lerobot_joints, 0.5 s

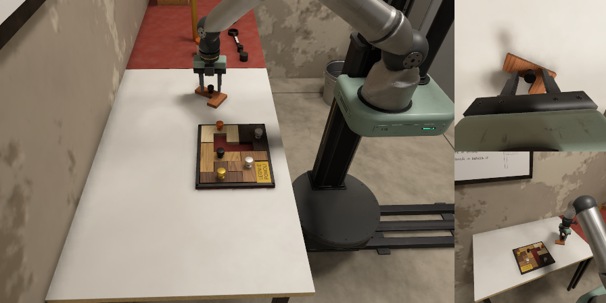R joints 90 51 -27 90 28 46 -124, -136 -550 34, 0 0 -100, 7 100 0, 50. Torso joints 468. Camera 866 -541 719, -70 4 -71, 4 100 1
{"j1.pos": 89.7, "j2.pos": 50.9, "j3.pos": -26.6, "j4.pos": 89.7, "j5.pos": 28.3, "j6.pos": 46.3, "j7.pos": -123.6, "grip.pos": 45, "t1.pos": 468.1}

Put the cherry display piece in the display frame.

{"j1.pos": 89.7, "j2.pos": 50.5, "j3.pos": -26.6, "j4.pos": 89.7, "j5.pos": 28.0, "j6.pos": 46.5, "j7.pos": -124.0, "grip.pos": 11, "t1.pos": 468.2}
